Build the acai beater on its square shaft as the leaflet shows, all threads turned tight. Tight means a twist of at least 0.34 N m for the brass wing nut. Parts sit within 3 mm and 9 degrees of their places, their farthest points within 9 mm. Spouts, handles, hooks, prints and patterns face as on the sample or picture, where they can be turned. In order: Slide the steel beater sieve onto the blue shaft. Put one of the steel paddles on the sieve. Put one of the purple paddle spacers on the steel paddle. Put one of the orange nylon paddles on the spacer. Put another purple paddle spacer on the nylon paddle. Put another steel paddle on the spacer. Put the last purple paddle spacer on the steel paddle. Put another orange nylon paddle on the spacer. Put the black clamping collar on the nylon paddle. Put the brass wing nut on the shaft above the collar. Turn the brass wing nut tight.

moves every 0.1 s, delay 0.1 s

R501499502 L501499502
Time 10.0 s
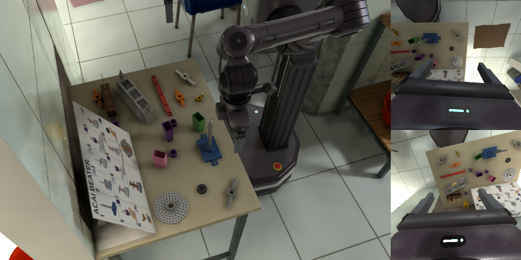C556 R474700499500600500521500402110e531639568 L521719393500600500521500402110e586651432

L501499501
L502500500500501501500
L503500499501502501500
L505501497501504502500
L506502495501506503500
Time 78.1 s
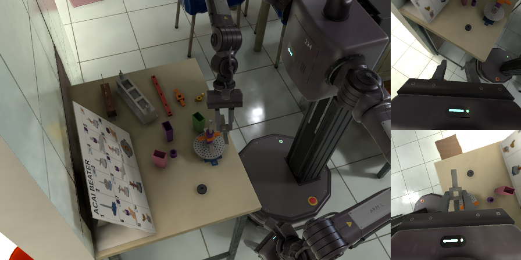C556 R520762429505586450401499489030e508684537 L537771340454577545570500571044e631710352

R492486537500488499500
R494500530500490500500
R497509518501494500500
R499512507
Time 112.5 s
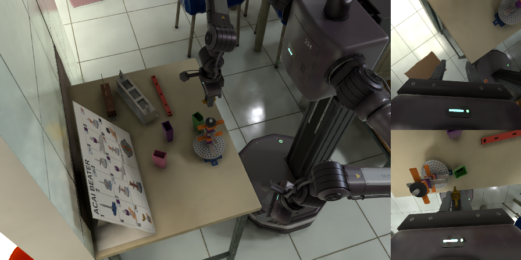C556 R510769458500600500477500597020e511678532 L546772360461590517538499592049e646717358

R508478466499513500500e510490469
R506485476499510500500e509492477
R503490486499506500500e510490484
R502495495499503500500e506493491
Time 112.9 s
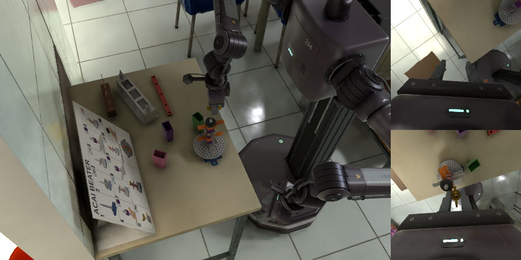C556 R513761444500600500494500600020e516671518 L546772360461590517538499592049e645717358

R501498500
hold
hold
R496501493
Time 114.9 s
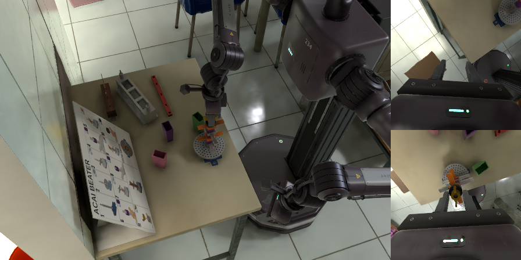C556 R510767439500600500496500600041e517673511 L546772360461590517538499592049e646717358

R484498505500496500500
R471499510500493500500
R472500520500491500500
R482500528500491500500
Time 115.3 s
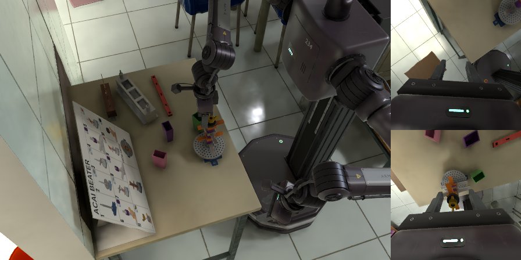C556 R502766442500600500489500599062e516673512 L546772360461590517538499592049e646717358

R496499531500491500500
R509499529500491500500e501492523
R523499523500491500500
R532499514500491500500
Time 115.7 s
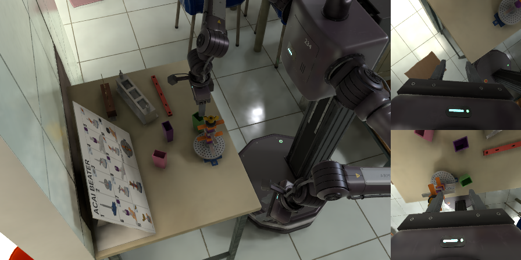C556 R501767454500600500475500597062e515670522 L546772360461590517538499592049e646717358

R528499498500491500500
R518500486500491500500
R509500487
hold
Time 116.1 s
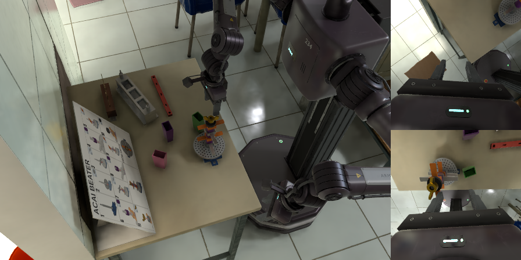C556 R512767452500600500462500593062e516669523 L546772360461590517538499592049e646717358

hold
R501500503500500500500
hold
R501499499500499500500
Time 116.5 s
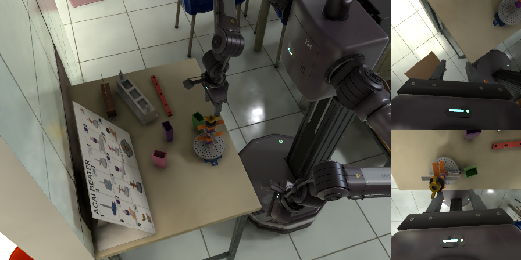C556 R512767452500600500462500593062e517669522 L546772360461591517538499592049e645717358

R502499491500495500500
R502500482500492500500
R494500479500490500500
R484500480499489500500
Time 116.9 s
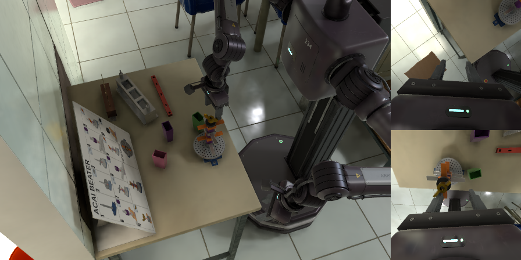C556 R511767445500600501453499588062e518669515 L546772360461590517538499592049e645717358

R477499485499490500500
R474499492500490500500
R476499504500490500500
R482500514499490501500e501495506
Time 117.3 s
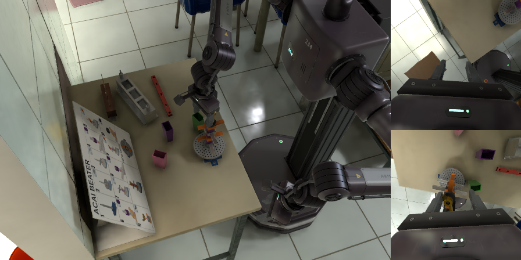C556 R502767440501600501440500580062e519670510 L546772360461590517538499593049e645717358

R492499520499490501500
R502499522500490500500
R512499521500490500500
R519500517500490501500
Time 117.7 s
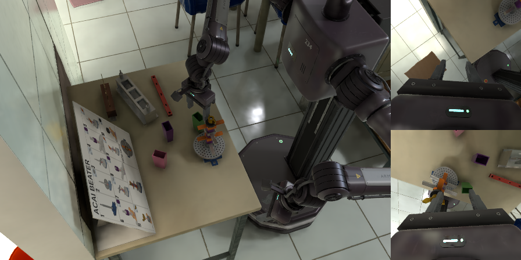C556 R500767448500600500429500570063e519667515 L546772360461590517538499592049e646717358

R523500506500490500500
R521499493500490500500
R513500483501489500500
R505500478500489499500
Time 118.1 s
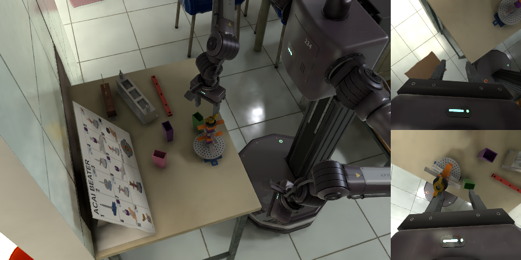C556 R507767448499600500419499559062e520665518 L546772360461590517538499592049e646717358

R494500474500489499500
R485499474500489500500
R480499482499490500500
R478499494499491500500
